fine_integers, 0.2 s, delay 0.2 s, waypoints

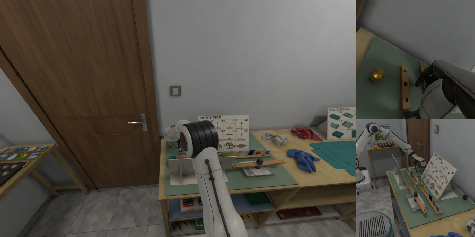R 739 37 34, -5 -22 -97, 88 -48 7, 49, tips 21 18 177, 22 114 178, 9 62 105, -14 57 94, -30 55 84. Base. Camera 31 149 775, 84 -8 -53, -9 -100 0
73933,3690,3403,25558,15055,-2287,4867,2084,1809,17677,2170,11439,17775,855,6174,10525,-1408,5669,9364,-3012,5521,8446,0,0,0

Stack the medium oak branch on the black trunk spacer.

77150,3741,3568,25560,15041,-2276,4993,2091,1799,17686,2196,11458,17835,855,6175,10536,-1414,5666,9349,-3046,5543,8439,5,89,2
